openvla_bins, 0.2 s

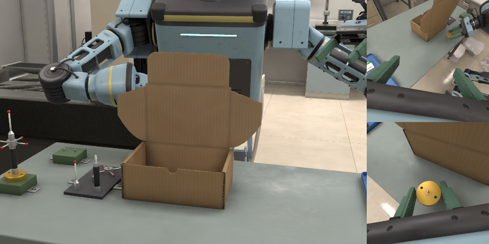R 14 59 1217, 38 81 -45, -87 13 -48, 49. L 388 -165 1166, -70 69 -15, -36 -17 92, 110. Base. Camera 452, 1 -96 -28

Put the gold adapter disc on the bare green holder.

91 124 135 128 128 128 93 128 128 128 128 128 128 255 128 128 128
